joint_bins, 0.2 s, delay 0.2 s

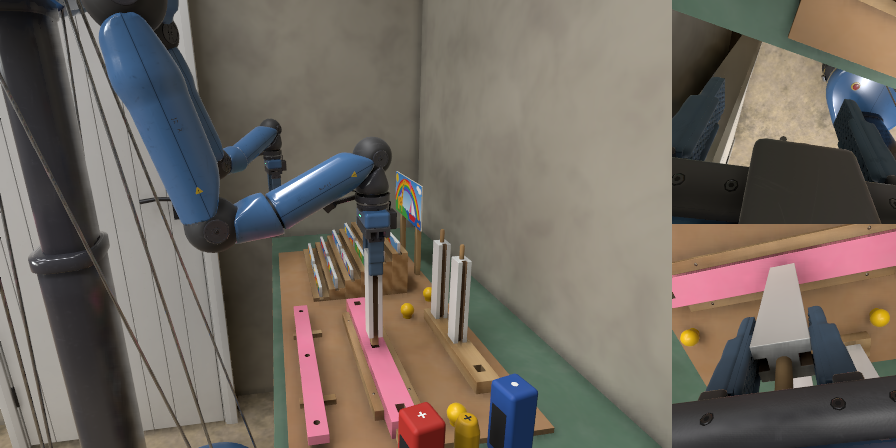R joints -5 7 106 0 -113 14, 469 -182 239, 0 1 -100, 16 99 1, 40. L joints 49 20 89 0 -109 -49, 390 570 243, 0 0 -100, 0 -100 0, 94. Torso joints 841. Base. Camera 163 -951 581, 27 92 -29, 95 -29 -3

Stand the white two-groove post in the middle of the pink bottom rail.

128 127 125 128 131 128 82 128 128 128 128 128 128 255 128 128 128 128
